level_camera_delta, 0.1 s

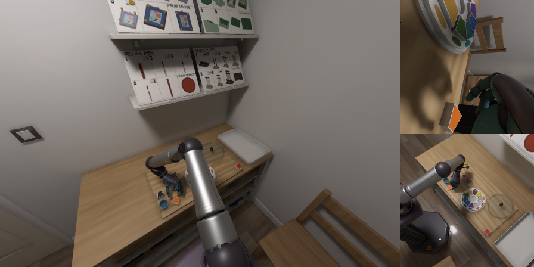R -149 770 436, 9 79 -61, 99 0 16, 37, tips 15 11 124, 15 82 126, 6 43 74, -10 40 66, -21 39 60. Base. Camera 831, 0 59 81, 100 0 0

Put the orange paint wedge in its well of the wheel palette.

R502514489500501500494t500504500i499496500m500500500r500500500l500500500 B500500500
